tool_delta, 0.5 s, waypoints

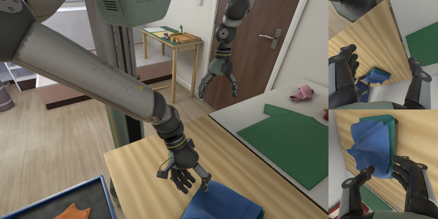R 95 500 297, 40 87 -30, -70 50 51, 39, tips 0 -29 145, 23 28 147, 0 28 147, -23 28 147. L 224 387 643, 0 98 -18, 100 -1 -6, 122, tips 0 71 145, 23 -69 147, 0 -69 146, -23 -69 147. Base. Camera 594, 0 59 81, 100 0 0

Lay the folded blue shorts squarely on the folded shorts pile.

R514469480487499495509t500496500i500503500m500503500r500504500 L500500500500500500499t500500500i500500499m500500500r500500499 B500500500
